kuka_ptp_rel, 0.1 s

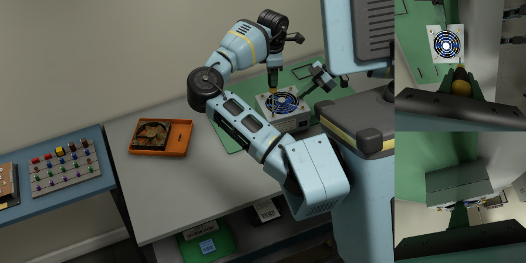R joints 85 25 -68 82 101 -54 -48, 554 22 113, 2 80 -59, -100 2 0, 0. L joints 131 33 -94 96 -74 94 -44, 499 148 271, 0 -1 -100, -96 28 -1, 31. Torso joints 441. Base. Camera -572 575 1235, 69 -10 -71, -26 -96 -13

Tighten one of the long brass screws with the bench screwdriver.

R: PTP_REL {A1 0.11, A2 0.06, A3 0.03, A4 0.14, A5 -0.02, A6 -0.02, A7 0.11}
L: PTP_REL {A1 1.47, A2 -0.26, A3 -1.66, A4 -0.05, A5 0.82, A6 -0.83, A7 12.05}
L: GRIP(0.0)
